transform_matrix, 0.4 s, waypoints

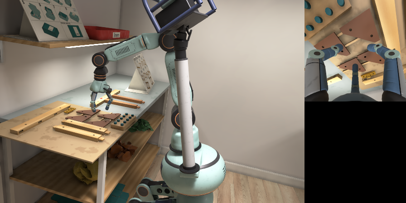R 409 73 86, 0 0 -100, 87 49 0, 69, tips 0 -43 146, 36 21 146, -37 21 146. Base. Camera -146 1157 534, 23 -92 -31, -95 -28 12
matrix: -0.488 0.873 -0.001 0.409 0.873 0.488 -0.001 0.073 0.000 -0.002 -1.000 0.086; gripper: 0.069; thumb: 0.000 -0.043 0.146; index: 0.036 0.021 0.146; middle: -0.037 0.021 0.146
base: 0.000 0.000 0.000

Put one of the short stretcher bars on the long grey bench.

matrix: -0.488 0.873 -0.002 0.405 0.873 0.488 0.000 0.233 0.001 -0.002 -1.000 0.084; thumb: 0.000 -0.042 0.147; index: 0.037 0.021 0.146
